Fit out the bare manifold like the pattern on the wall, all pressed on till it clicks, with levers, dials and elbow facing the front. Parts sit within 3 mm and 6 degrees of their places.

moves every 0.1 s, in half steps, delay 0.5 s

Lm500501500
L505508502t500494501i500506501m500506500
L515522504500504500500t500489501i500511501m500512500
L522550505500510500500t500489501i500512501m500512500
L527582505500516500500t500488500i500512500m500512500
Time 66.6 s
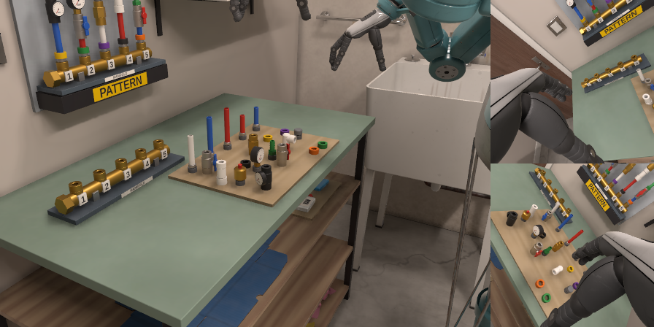C525 R571566539500600500401500512096t515488623i521606624m504606625e638568566 L513525462500600500599500488096t515512623i521394624m504394625e562505396

L522600505500518500500t500488500i500511500m500512500
L514602502500518500500t500488500i500511500m500512500
L507582501500514500500t500488500i500511500m500512500
L503556501500508500500t500489500i500511500m500512500
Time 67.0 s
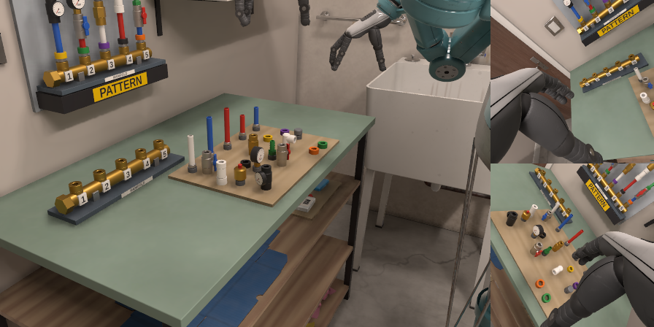C525 R571566539500600500401500512096t515488623i521606624m504606625e638568566 L516530463500600500599500485082t515502624i521405626m504405625e561509394

L501528502500504500500t500490500i500512500m500512500e502510495
Lt500491500i500508500m500507500e500498496
Lt500492500i500506500m500505500
Lt500496499i500505499m500503499
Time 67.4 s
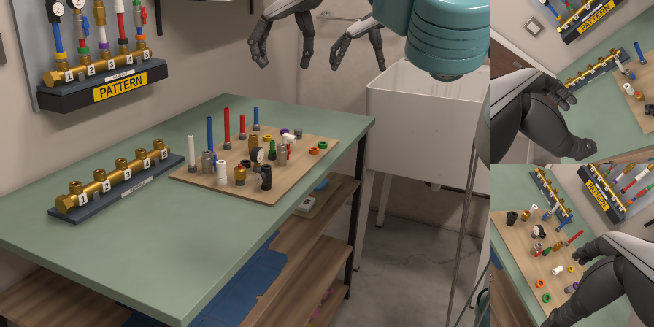C525 R571566539500600500401500512096t515488623i521606624m504606625e638568566 L519550463500600500596500473053t515488625i521420626m504420625e562522389

Lt500501500i500502500m500501500
Lt500498500i500502500m500501500
Lt501482496i500511497m500506499 B502500497
Lt500497500i500502500m500501500 B506500488
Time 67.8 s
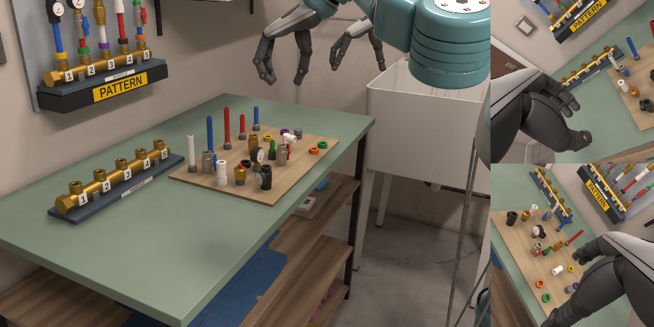C525 R571566539500600500401500512096t515488623i521606624m504606625e638569566 L519553464499600500596500471030t515476625i521431626m504431625e562523388

L498502501i500497501 B511501476
B517501465
Li500497500 B522501455
Lt500502500 B526501445
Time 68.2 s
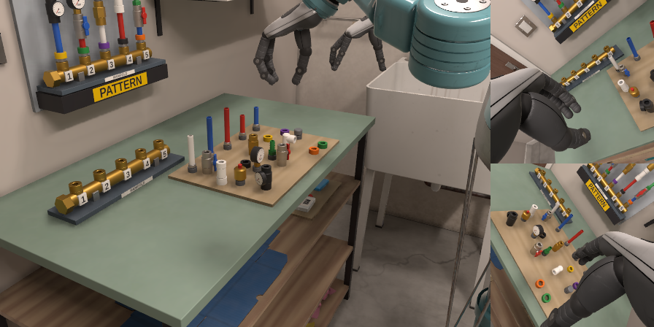C525 R572566539500600500401500512096t515488623i521606624m504606625e638569566 L519553464500600500596500471020t515470624i521437625m504434625e562523388

B530501437
B533500432
L498500501 B535500428
B536500425
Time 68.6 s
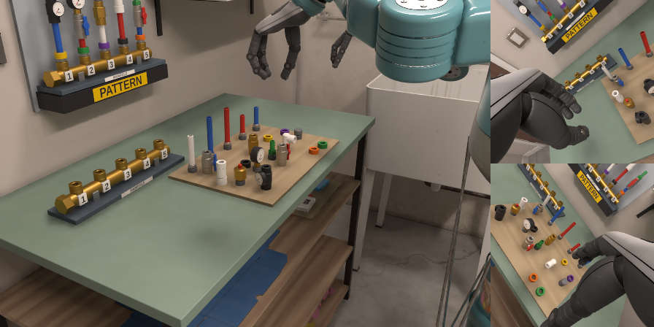C525 R574566548500600500403500522096t515488623i521606624m504606625e643569568 L514553478500600500592500461023t515472624i521434626m504433625e549523399

B536501424
B536501425
B534500428
B532500433
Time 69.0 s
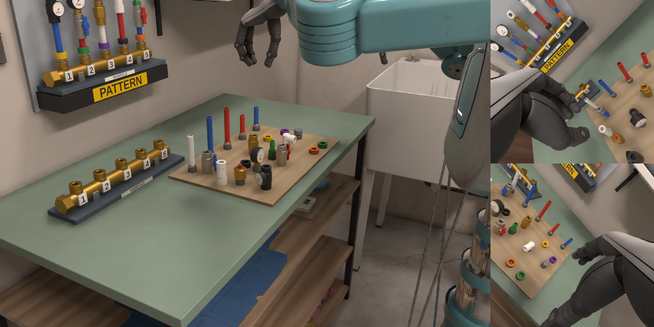C525 R580566565500600500409500542096t515488623i521606624m504606625e652569570 L507553510500600500582500443024t515473624i521434625m504433625e525523424

B529500440
B525501448
B520501458
B515501468
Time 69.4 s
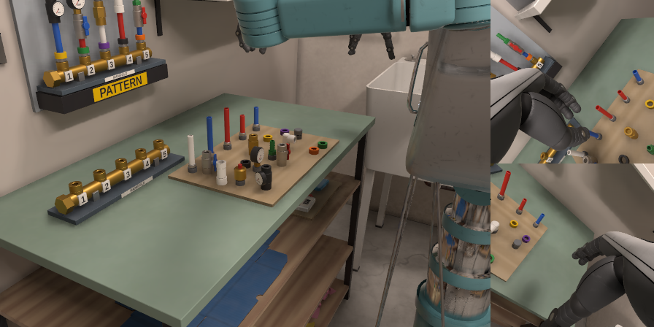C525 R592566582500600500421500562096t515488623i521606624m504606625e663569570 L508553545500600500567500426024t515473624i521434625m504433625e506523458

B510500479
B504500490
hold
hold
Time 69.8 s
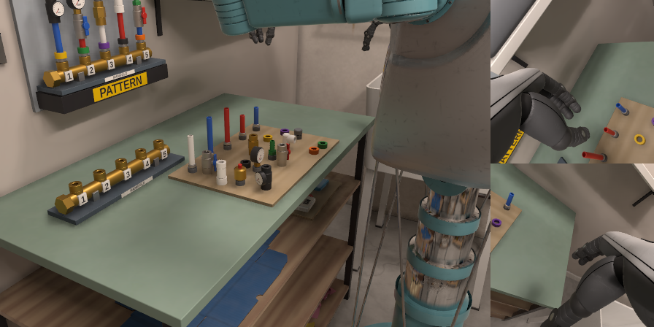C525 R602566593500600500433500574096t515488623i521606624m504606625e670569569 L514554570500600500554500416024t515473624i521434625m504433625e497523484

hold
hold
hold
hold
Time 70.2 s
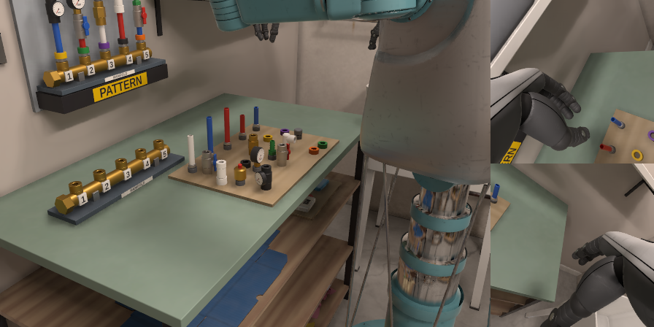C525 R606566595500600500436500577096t515488623i521606624m504606625e672569569 L516553575499600500550500414024t515473624i521434625m504433625e496523490

L497512508
L491528519
L485554538
L481576553
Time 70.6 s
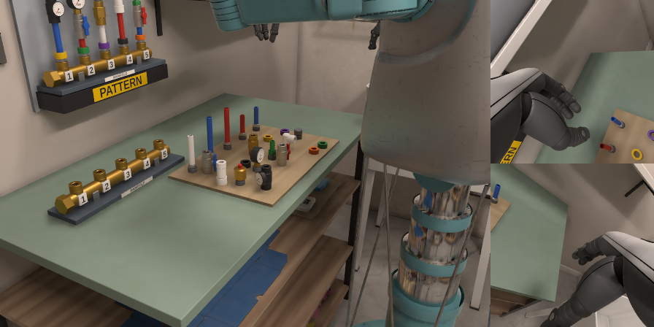C525 R606566595500600500436500577096t515488623i521606624m504606625e672569569 L516553575499600500550500414024t515473624i521434625m504433625e496523490

L478598557
L479610554
L483622543e538546520
L488624530e536546516
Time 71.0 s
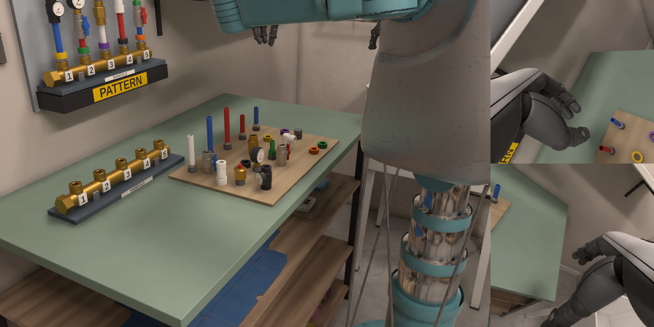C525 R606566595500600500436500577096t515488623i521606624m504606625e672569569 L514559579500600500550500414024t515473624i521434625m504433625e498525492

L492612517e533544509
L497594508502500499500
L500568504
L501546502
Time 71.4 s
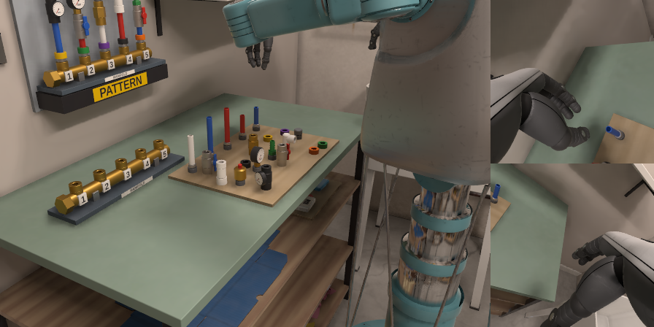C525 R606566595500600500436500577096t515488623i521606624m504606625e672568569 L510582590500600499550499414024t515473624i521434625m504433625e506534498

L500522500
hold
hold
L500500500
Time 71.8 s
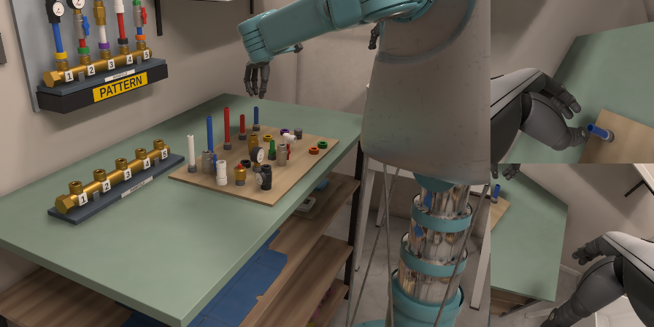C525 R606566595500600500436500577096t515488623i521606624m504606625e672568569 L509602593500600500550500414024t515473624i521434625m504433625e512542500

L500504500
L498520501
L498538501
L500556500
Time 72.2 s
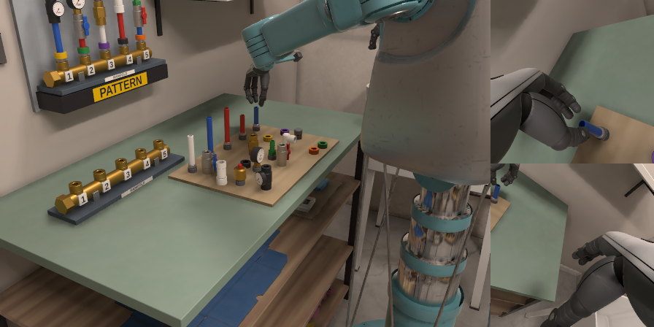C525 R606566595500600500436500577096t515488623i521606624m504606625e672568569 L509605593500600500550500414024t515473624i521434625m504433625e513544500

L500562500
L500552500
L500532500t500498500i500502500m500502500
L500514500t500495500i500504500m500505500
L500504500i500504500
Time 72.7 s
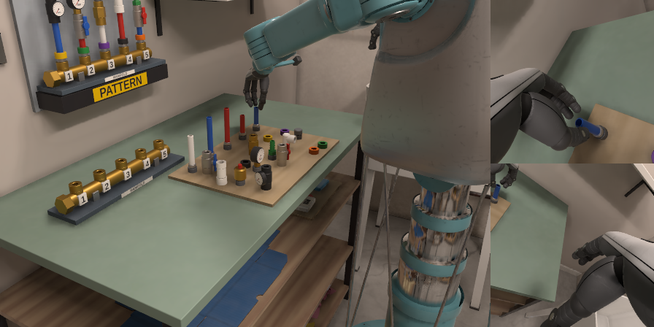C525 R606566595500600500436500577096t515488623i521606624m504606625e672568569 L509610593500600500550500414024t515473624i521434625m504433625e516546500

Lt500496500i500504500m500505500
L500500500t500496500i500504500m500505500
Li500505500m500505500
Lt500496500i500505500m500505500
